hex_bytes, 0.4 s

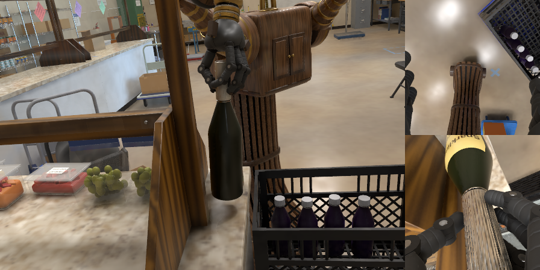R 16 177 763, -21 91 -35, 81 -4 -58, 26, tips 0 -15 140, 23 22 145, 0 28 147, -23 1 137. L 626 104 1026, 0 100 0, -81 0 -58, 126, tips 0 76 145, 23 -74 147, 0 -74 147, -23 -74 147. Camera 1415, -4 35 93, 99 13 0

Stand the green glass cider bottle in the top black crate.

8869767D172D8606B4EA180080080080080080080080080080080080080C7FD808800800800000800800800800800800800800800800800800
